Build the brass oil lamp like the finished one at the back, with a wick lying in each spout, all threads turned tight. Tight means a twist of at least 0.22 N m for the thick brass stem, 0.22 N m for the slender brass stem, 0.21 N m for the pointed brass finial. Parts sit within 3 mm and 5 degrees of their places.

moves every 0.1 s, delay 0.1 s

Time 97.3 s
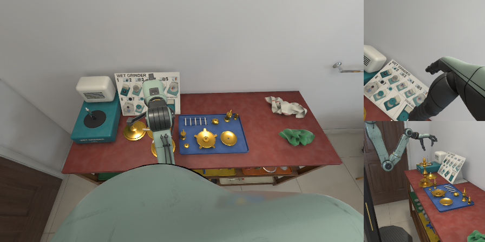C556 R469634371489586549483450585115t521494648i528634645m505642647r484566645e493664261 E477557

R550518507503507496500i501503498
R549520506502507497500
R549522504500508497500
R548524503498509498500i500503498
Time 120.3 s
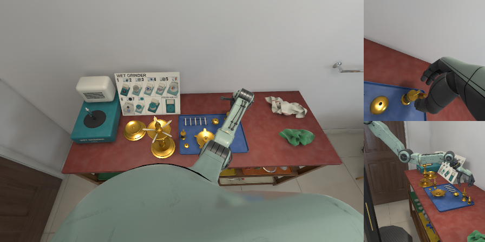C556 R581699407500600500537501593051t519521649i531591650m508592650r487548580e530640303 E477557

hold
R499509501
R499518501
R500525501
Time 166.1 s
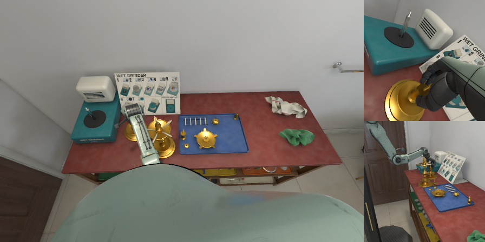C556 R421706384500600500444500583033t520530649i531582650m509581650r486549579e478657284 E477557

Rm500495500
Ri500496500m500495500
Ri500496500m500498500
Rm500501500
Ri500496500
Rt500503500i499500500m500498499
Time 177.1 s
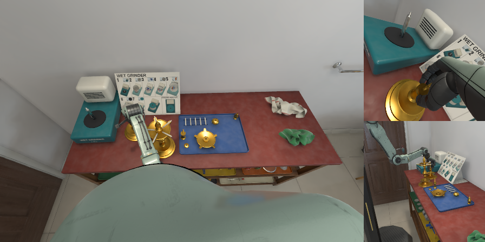C556 R422707384499600500444500583029t519530649i531580650m508578650r486548579e478657284 E477557

Ri500496501m500501500
Ri500495500
hold
Rt500505499m500497499r500500499
Rt501508499i499496499m500496499r500500496
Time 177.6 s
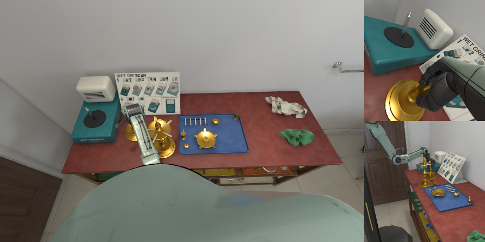C556 R422707384499600500444500583029t519529649i531577651m508579650r486548579e478657284 E477557

R501500499500503500500
R501500499500513500500t501508499i499495498m500496499r500500496
R501500500500524499500t501509498i499493498m500495498r500500497
R501500500500528499500t501510498i499492498m500494498r500500497
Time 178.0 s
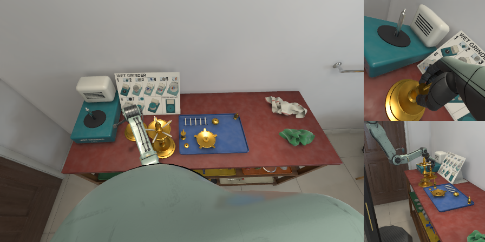C556 R422707384499600500456500590026t520532649i531577650m508577650r486548575e478657282 E477557

R501500500500529500500t501512497r500501497
R501500500500529500500t501513497i498491498m499493498r500501497
R501500500500530499500t501514496i498491497r500501497
R501500500500531499500r500501497
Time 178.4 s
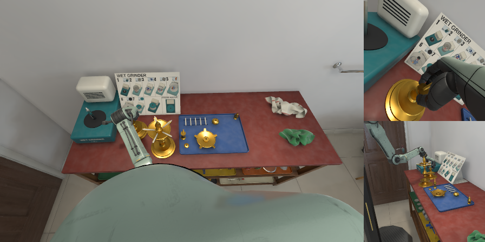C556 R422707384499600500499500600025t520532649i531576650m508576650r486549571e474657281 E477557

R501500500500533499500r500501497
R501499499500534500500
R502499499500534500500m500495498r500502498
R502499499500534500500
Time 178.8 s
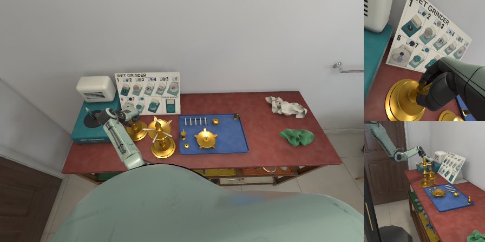C556 R422707384499600501548500588024t520532648i531576650m508575650r486550568e466653285 E477557

R501499499499534499500
R501499499499534500500
R502499499499531500500
R502499499499528500500
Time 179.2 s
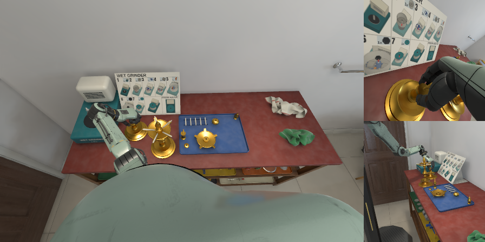C556 R423707383500600501585500553024t520532648i531575650m508575649r486552567e455642295 E477557

R502499499499520500500
R502499499499509500500
hold
hold
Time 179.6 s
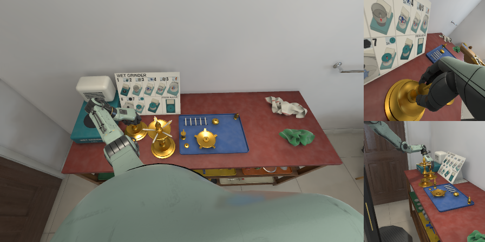C556 R423707383501600500595499531024t520531648i531575650m508575649r486552567e448632304 E477557

R501499500500499501500t500513497i499494498m500497498
R501499500500496501500t500506499i499497499m500499499
R501499500500491500500t500499500i500501500m500501500
R501499500500486500500
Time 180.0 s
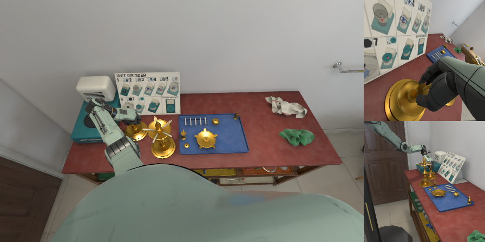C556 R423707383500600500594499535025t520531648i531575650m508575649r486552567e448633303 E477557

R500499500500477501500i500501500m500501500
R500500500500470501500t499500500i500501500m500501500
R500500501500466501500t499499500i500502500m500503500
R499500501500463501500t499496500i500506500m500507500r500499502
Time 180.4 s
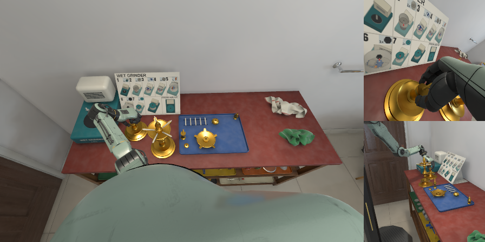C556 R423707384500600500575500566029t521528649i531577650m508576649r486552567e455643295 E477557

R499500501500462500500t499496500i500508500m500508501r500497507
R499500500500463500500t499497500i500506500r500497508
R499500500501465501500t499500500r500497508
R499500500501466502500t500502500r500499506
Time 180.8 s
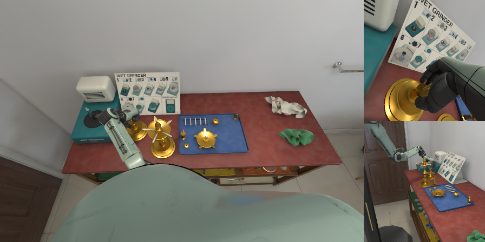C556 R422707384501600499529500596041t520525649i531585650m508584650r486549574e466653285 E477557

R499499500500467501500t500503500r500500504
R499499500500468501500
R499500500500469501500r500500501
R499499501501470501500r500500501
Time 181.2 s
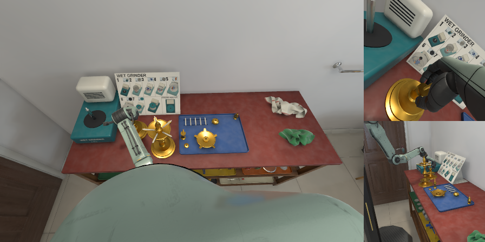C556 R422707384501600499475501597038t520528649i531585650m508585650r486549579e475657281 E477557

R500499501501471502500
R500499500500475501500
R500499500500486501500
hold
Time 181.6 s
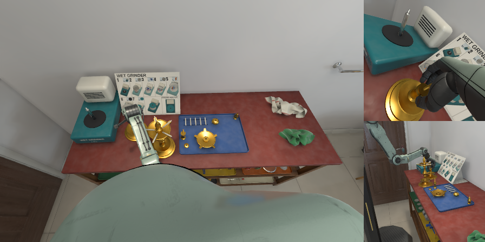C556 R422707384501600500444500583038t520528649i531585650m508585650r486549580e478657283 E477557

hold
Ri499499500m500499500
Rt500504500i499495500m500495500
Rt500505500m500494500
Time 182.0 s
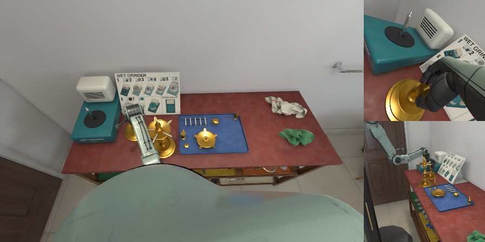C556 R422707384500600500443500582038t520528649i531584650m508584650r486549580e478657283 E477557

Ri500495500m500494500
Rt500499500i500495500m500494500
Ri500495500m500494500
Ri500495500m500499499
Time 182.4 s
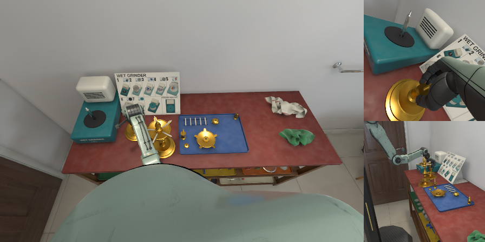C556 R422707384500600500444500583029t520530649i531578650m508578651r486549580e478657283 E477557

R500500500t500508498i500497499m500496498
Rt501519496i499494498m500493497r500500497
Rt502525494i499491497m500489496r500500496
Rt501519495i499492497m500491496
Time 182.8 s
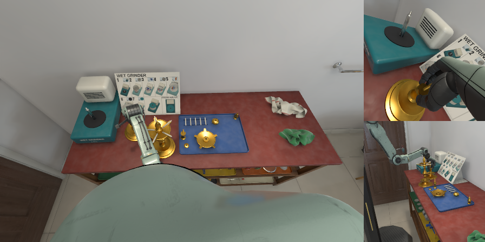C556 R422707384500600500444500583026t520532648i531577650m508577650r486549578e478657283 E477557

R500499500500509500500t501519495i499491497m499490496r500500497
R500500500500521500500r500500497
R500500500500527500500t502519495r500500497
R500500500500528500500t503522494i498490497m500489496r500501497
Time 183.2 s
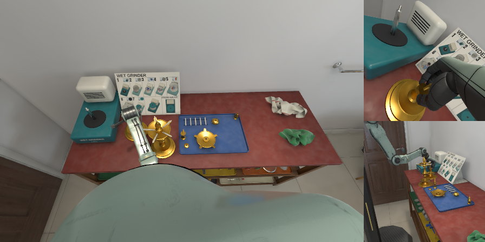C556 R422707384499600500462500592024t519533648i531576650m507576650r487549574e477657281 E477557

R500500501500528499500t503524493i498489497m500488496r500501497
R500500501500530499500t503526492i498488496m500487495r500501497
R501500500500531500500r500501497
R501501500499532500500r500501497
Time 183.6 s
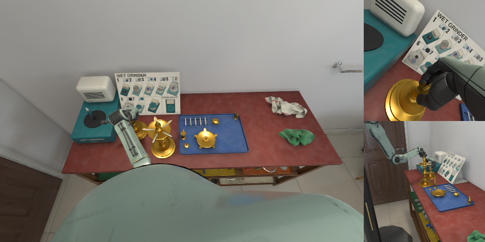C556 R422707384499600501512499599024t519533648i531575649m508575650r486550570e471656281 E477557

R501501500499533499500r500501498
R501501500499534499500
R501501500499535500500
R501501500500530500500t504525493i498489497m499489496r500501499
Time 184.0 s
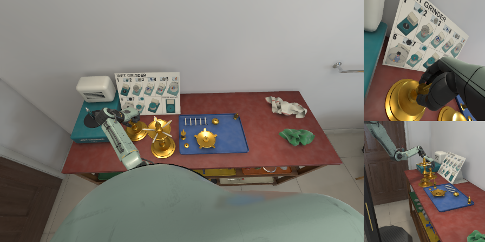C556 R422707384500600500554500584023t518533648i531575649m508575649r486551568e464652286 E477557

R502501499500516500500t507525492i498490497
Rt510526492m499487495
R502501499499501500500
Ri497490497
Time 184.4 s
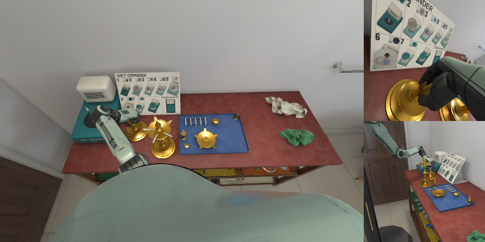C556 R422707384500600501570499571022t515533648i532574649m508576650r486552567e458647291 E477557

hold
R502501500499505500500t511526492
R502501500499518501500
R502501500499524501500
